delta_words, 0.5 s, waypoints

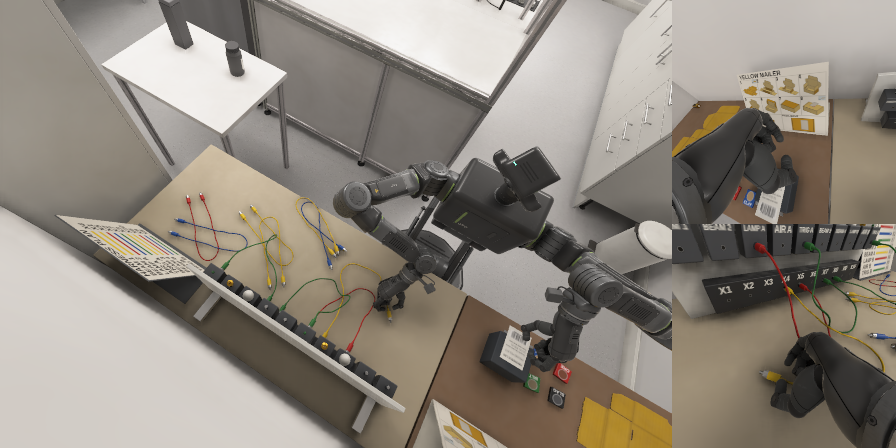R 281 1086 209, 8 85 -52, -99 0 -15, 13, tips 18 27 106, 17 66 108, 6 44 74, -10 41 66, -22 39 59. L 541 785 68, -28 96 -1, -5 0 100, 12, tips 17 -28 106, 17 -66 108, 7 -43 74, -10 -40 66, -22 -39 59. Base. Camera 1105, 8 89 44, 100 -9 0

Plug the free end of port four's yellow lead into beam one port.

R right 3 down 22 near 12 cw 1 open 1t500499501i500500500m500500500r500500500l501501499 L right 0 open 1t500500500i500500500m500500500r500500500l500500500 B500500500
